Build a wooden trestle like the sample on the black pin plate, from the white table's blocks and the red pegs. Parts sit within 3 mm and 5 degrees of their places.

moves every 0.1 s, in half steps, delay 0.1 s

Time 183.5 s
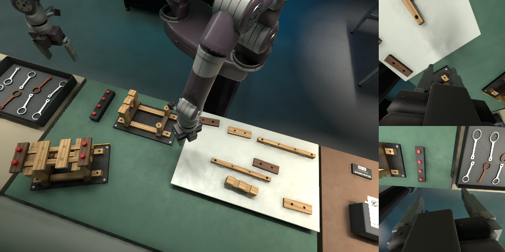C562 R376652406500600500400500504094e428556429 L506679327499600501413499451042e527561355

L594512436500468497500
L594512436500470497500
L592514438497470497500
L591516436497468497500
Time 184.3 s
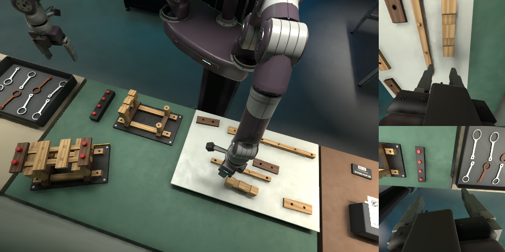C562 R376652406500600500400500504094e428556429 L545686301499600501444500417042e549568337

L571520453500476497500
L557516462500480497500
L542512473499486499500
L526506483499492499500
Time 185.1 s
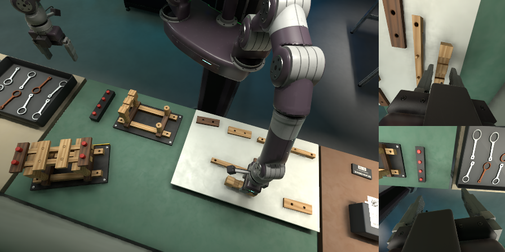C562 R376652406500600500400500504094e428556429 L561691290499600501462501408042e560577329

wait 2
L499500501
hold
L500498503
hold
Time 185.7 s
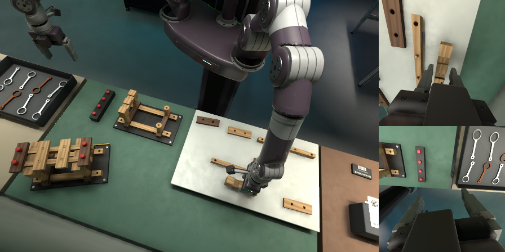C562 R376652406500600500400500504094e428556429 L561691290500600501462501408042e560577329

hold
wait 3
L500508503
L500518503
L501530501
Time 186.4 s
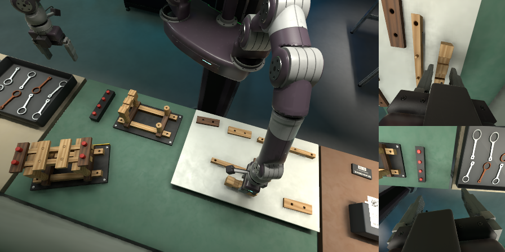C562 R376652406500600500400500504094e428556429 L561693290500600501462501408042e560578329

L501536501
L501528501
L501514501
hold
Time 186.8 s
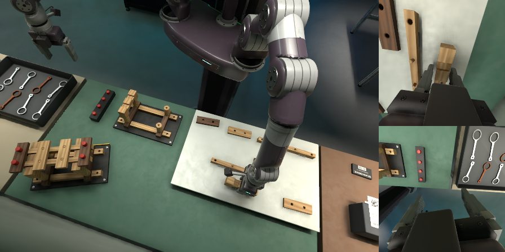C562 R376652406500600500400500504094e428556429 L561699290500600501462501408042e560583327

hold
hold
L500498500500500500480
hold
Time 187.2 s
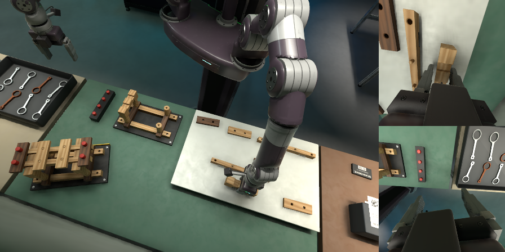C562 R376652406500600500400500504094e428556429 L561700290500600501462501408042e560584327

hold
hold
L500496503500502500500
L495482509500504500500
L485466516500508500500
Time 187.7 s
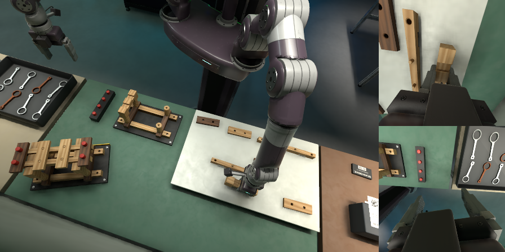C562 R376652406500600500400500504094e428556429 L561700290500600501461501408030e560584327

L469460529500516500500
L457460540500522500500e475460531
L459468541500522500500
L465480533500518500500
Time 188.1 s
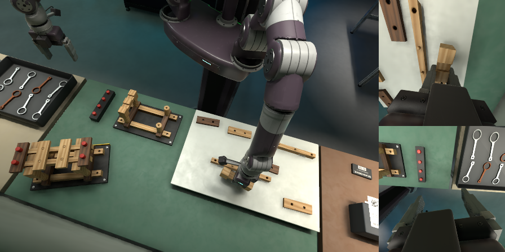C562 R376652406500600500400500504094e428556429 L553691296500600500449500414030e556576332

L481492518
L495498506
hold
L501498501
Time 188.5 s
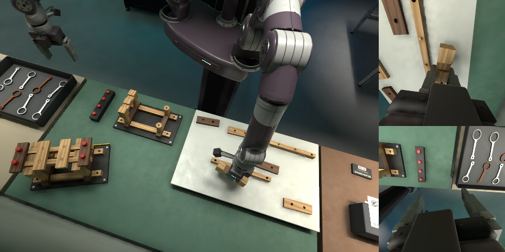C562 R376652406500600500400500504094e428556429 L550690300500600500444500417030e553573335

L500496503500502500500
L495496509500506500500
L485494516500508500500
L468490530499516501500
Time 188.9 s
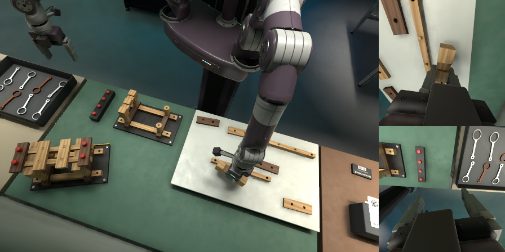C562 R376652406500600500400500504094e428556429 L549690301500600500442500418030e553572335

L453486544499524501500
L441484555500530500500
L434482559501534501500
L432480565501536501500
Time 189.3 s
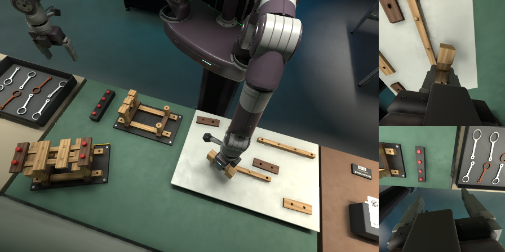C562 R376652406500600500400500504094e428556429 L538687310500600499428500431030e547568340

L432478565501536501500
L430478564501536501500
L432480562501536501500
L433480564501536501500
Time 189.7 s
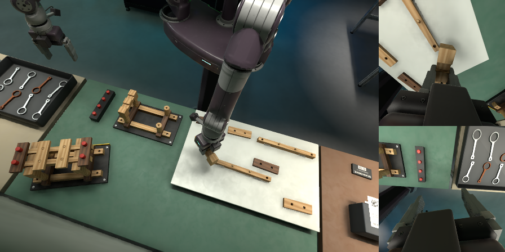C562 R376652406500600500400500504094e428556429 L523683323500600499412500453030e537563348

L432480565501536501500
L430480564501536501500
L430482564501536501500
L430486564503536503500
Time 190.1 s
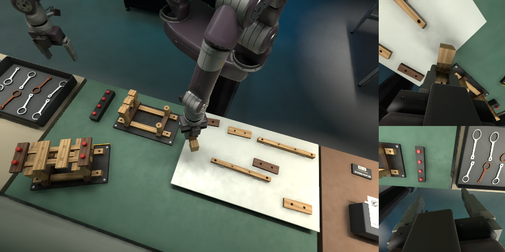C562 R376652406500600500400500504094e428556429 L510679335501600499403500475030e529559358

L432488565504536501500
L433490564501536501500
L434494562501536501500
L437500559501534501500
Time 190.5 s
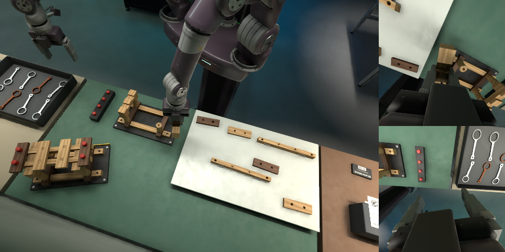C562 R376652406500600500400500504094e428556429 L493677350501600499400501505030e521558367

Re499500499 L444504552503530500500e471518530
L456506544503524500500
L465506533501518501500
L479506521501512501500
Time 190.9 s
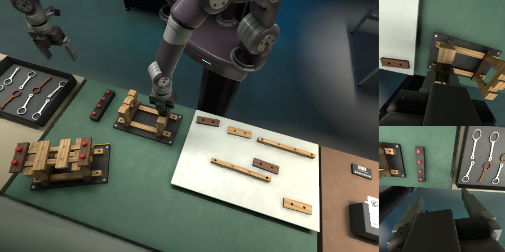C562 R375652406500600500400500504094e428556429 L481678360501600500403501525030e514561373

L489502512501508501500
L498500506
hold
hold
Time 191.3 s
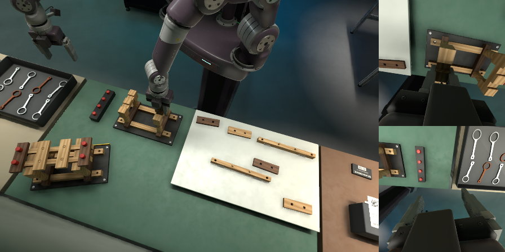C562 R375652406500600500400500504094e428556429 L478679362501600500405501530030e512562375

hold
hold
hold
L504498498
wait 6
L501504501
L501510501
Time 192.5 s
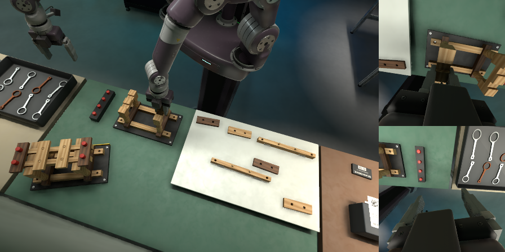C562 R375652406500600500400500504094e428556429 L479679362501600500405501530030e512562375

L503512500
L503512500
L503514500
L504514501
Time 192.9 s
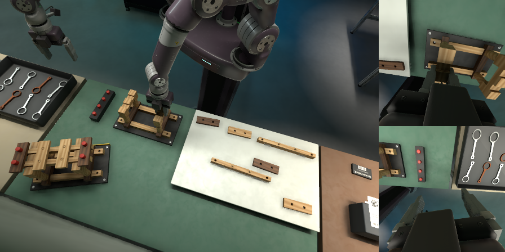C562 R375652406500600500400500504094e428556429 L478681362501600500405501530030e511564374

L504510501
L503508500
hold
hold
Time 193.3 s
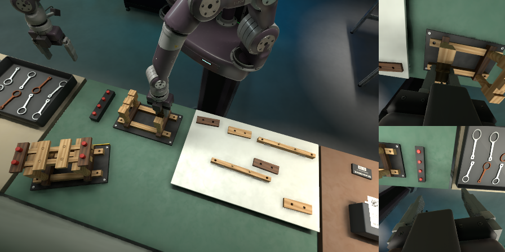C562 R375652406500600500400500504094e428556429 L479684362501600500405501530030e509566374

hold
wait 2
L501500501500500500514
L501500501500500500512
hold
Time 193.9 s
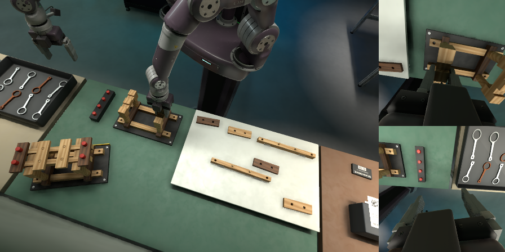C562 R376652406500600500400500504094e428556429 L479685362501600500405501530044e509566374

L503498500
L503492500
L503480500
L508464497500502500500
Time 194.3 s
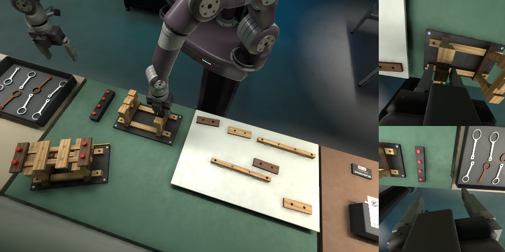C562 R375652406500600500400500504094e428556429 L478684362501600500405501530042e509566374

L518452495500504500500
L536456484499512501500
L560476468499520501500
L581496457500526500488
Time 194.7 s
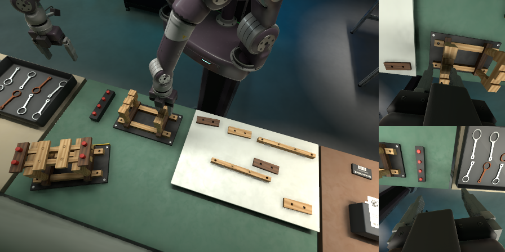C562 R375652406500600500400500504094e428556429 L484675360500600500407500536042e515559374

L593506452500532500500
L599508451499534499500
L602508454499534499500
L604508458499534499500
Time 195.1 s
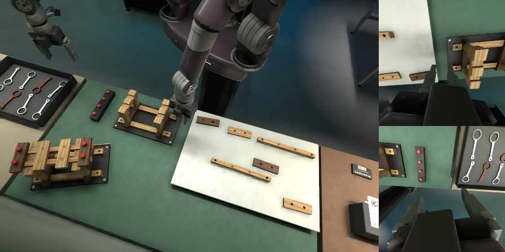C562 R376652406500600500400500504094e428556429 L503676350499600501418499557030e525556368

L604508458497534497500
L605508459498534496500
L607508461498534496500
L608508465497534497500
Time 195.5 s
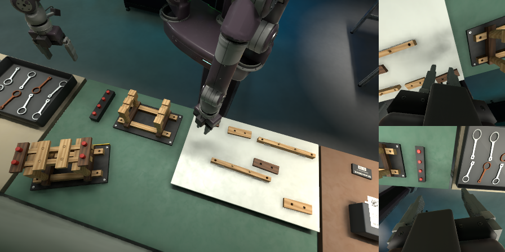C562 R376652406500600500400500504094e428556429 L525678341499600501435499576030e536555361

L610508469497536497500
Re501500499 L612510473498536496500e564510482
L612510479498534496500
L614510483500534497500
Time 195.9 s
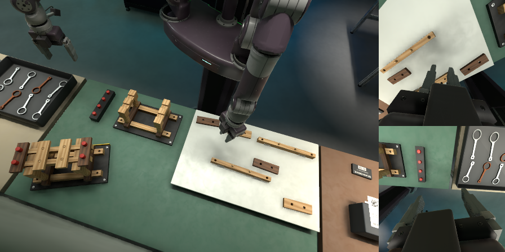C562 R376652406500600500400500504094e428556429 L547680335499600500457499590030e550556355

L612512484500534497500
L611516489498534496500
L613516493498534496500
L613518496498534496500
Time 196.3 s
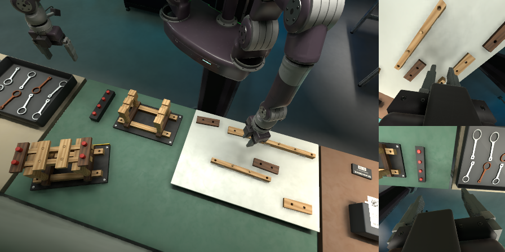C562 R376652406500600500400500504094e428556429 L570683332498600500481499598030e565559352

L612520500498534496500
L612522503500534497500
L611524504501534496500
L607524506501532496500
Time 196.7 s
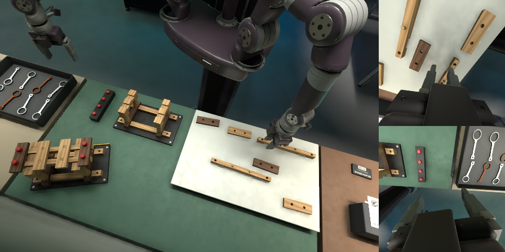C562 R376652406500600500400500504094e428556429 L593688332498600500506500600030e581564351

L598524507501528496500
L583526506501524496500
L564526506500520497500
L546522506501514499500
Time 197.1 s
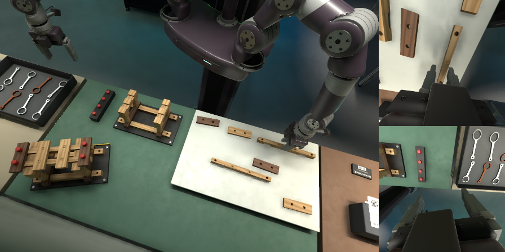C562 R376652406500600500400500504094e428556429 L612693333499600501526499596030e594571352

L529516504501508499500
L514510502500504497500
hold
hold
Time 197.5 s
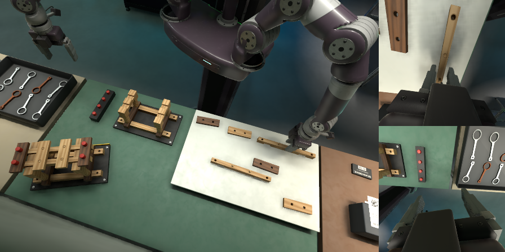C562 R376652406500600500400500504094e428556429 L617697333500600502532499595030e599575352

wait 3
L500498503
hold
hold
L500500503
hold
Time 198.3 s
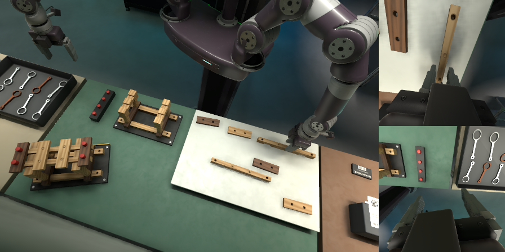C562 R376652406500600500400500504094e428556429 L617696333500600501532499595030e598575352

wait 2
L497506503
L495516506
L496530504497500500500
L499540504
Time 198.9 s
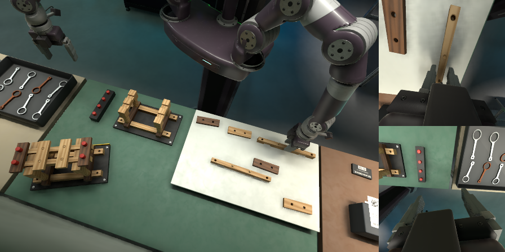C562 R376652406500600500400500504094e428556429 L617698334500600501532499595030e599577351

L500530503500500500500
L501514501
hold
hold
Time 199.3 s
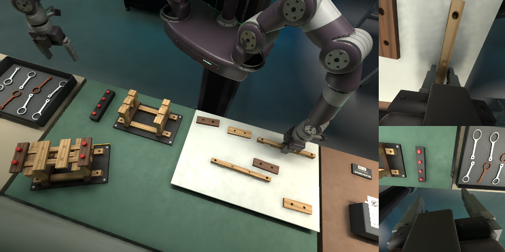C562 R376652406500600500400500504094e428556429 L617705334500600501532499595030e600582350

L500500503500500500480
hold
hold
hold
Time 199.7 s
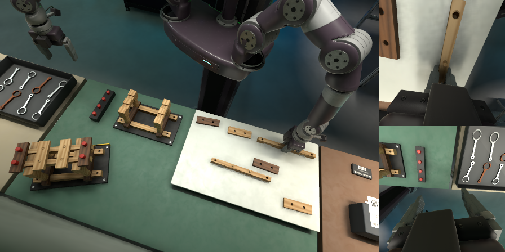C562 R376652406500600500400500504094e428556429 L617705334500600501532499595017e600582350

L495490503
L486476507
L471464509
L451460513
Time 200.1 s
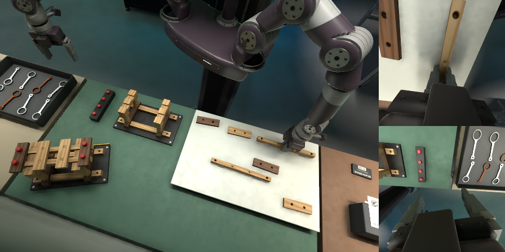C562 R376652406500600500400500504094e428556429 L615703334500600501532499595017e599580350

L443466516499500501500
L449478516
L465488512
L485496505
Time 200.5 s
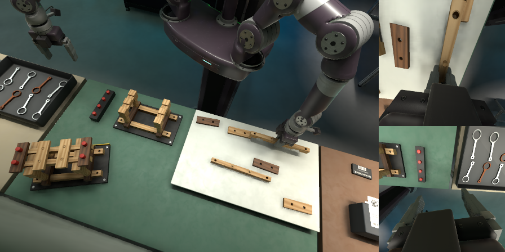C562 R376652406500600500400500504094e428556429 L604696337501600500531500595017e592572352

hold
hold
hold
L489494506
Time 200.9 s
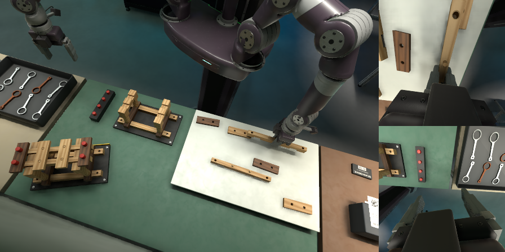C562 R376652406500600500400500504094e428556429 L602696337500600500532500595017e591571352

L474490509
L450484514e464484508
L428480522
L411474525e436472515
